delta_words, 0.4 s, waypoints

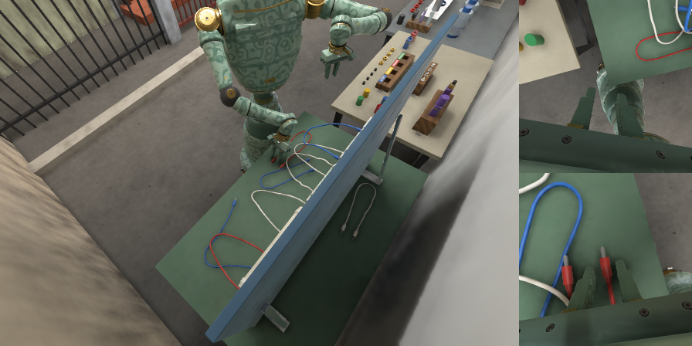R 17 1044 702, -33 87 -38, -75 1 66, 30. L 287 754 967, 0 100 -1, -92 0 -38, 30. Base. Camera 1859, -5 86 51, 100 6 0

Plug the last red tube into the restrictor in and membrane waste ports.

R right 0 tipaway 0 close 30 L near 1 B500500500
